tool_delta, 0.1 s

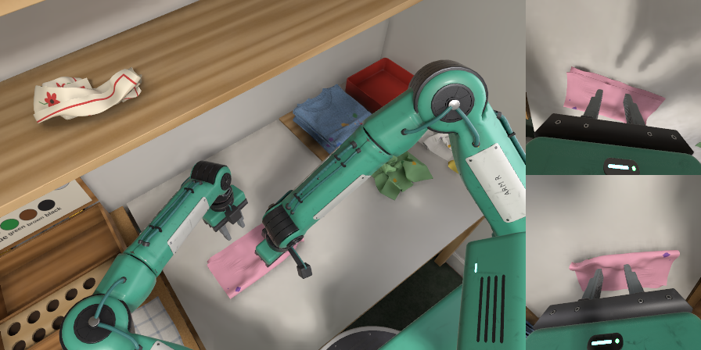R -23 867 369, -11 99 12, -74 0 -67, 40. L -134 866 442, 13 98 -12, 69 0 72, 40. Base. Camera 938, -5 81 58, 100 7 0

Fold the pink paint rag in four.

R496514518501500505500 L497513518501505508500 B500500500
